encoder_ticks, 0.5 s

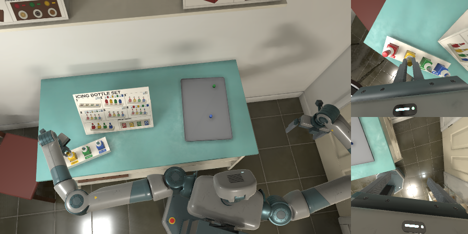R joints 115 58 -86 115 -66 107 -119, 480 -319 320, 0 0 -100, 0 -100 0, 128. L joints 81 124 -84 81 -85 90 -152, 91 866 134, 0 0 -100, 94 -33 0, 18. Torso joints 641. Base. Camera -121 212 1659, 36 8 -93, 27 -96 2
3359,2705,1075,3356,1297,3267,699,128,2971,3455,1097,2970,1081,3069,322,18,641,0,0,2048

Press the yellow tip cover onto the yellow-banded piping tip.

3359,2705,1075,3356,1296,3267,698,128,2967,3455,1104,2969,1082,3074,321,0,641,0,0,2048
